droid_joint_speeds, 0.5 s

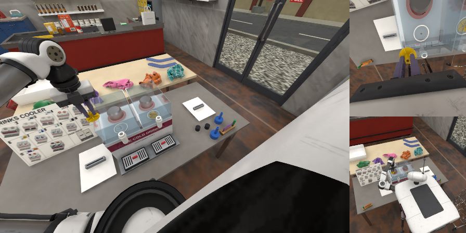R joints -66 107 74 104 70 102 134, 690 90 403, 0 2 -100, 7 -100 -2, 14. Torso joints 672. Base. Camera 238 -40 742, 58 -34 -74, -51 -86 0

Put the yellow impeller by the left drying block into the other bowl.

[0.31, -0.06, 0.17, -0.04, 0.12, -0.13, -0.11, 1.00, 0.000, 0.000, 0.000, 0.000]
